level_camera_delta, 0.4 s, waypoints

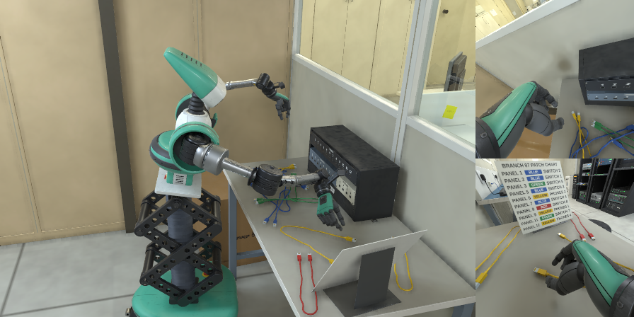R 412 963 1500, 56 77 -31, -45 -4 -89, 14, tips 15 26 124, 15 67 125, 6 43 74, -10 40 66, -22 39 59. L 235 720 2121, 15 98 -16, -72 0 -70, 14, tips 15 -26 125, 15 -67 126, 7 -43 74, -10 -40 66, -21 -39 60. Base. Camera 1776, 0 41 91, 100 0 0

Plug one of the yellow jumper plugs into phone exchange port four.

R524538479499503500501t500500500i499500500m500500499r500501500l500500500 L500500500500500500501t501500500i500500500m500500499r500500500l500500499 B500500500
